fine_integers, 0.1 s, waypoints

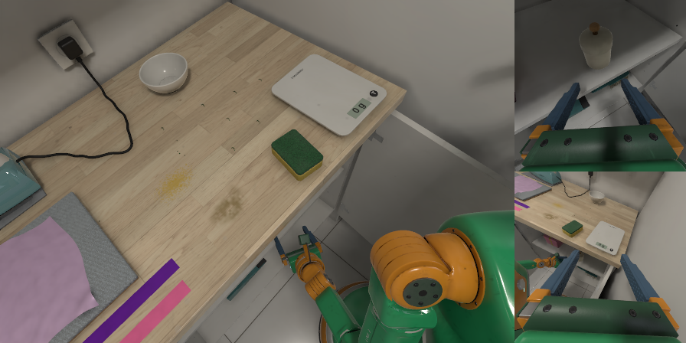R 318 -20 1120, 41 76 -50, 90 -41 11, 80. L 267 310 576, 74 23 -64, 31 -95 1, 80. Camera -5 335 1434, 50 7 -86, -1 -100 -9
31773,-1956,111965,-19623,-13547,-12288,8000,26729,31037,57614,-27007,-4306,-12777,8000

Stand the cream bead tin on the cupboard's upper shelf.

done
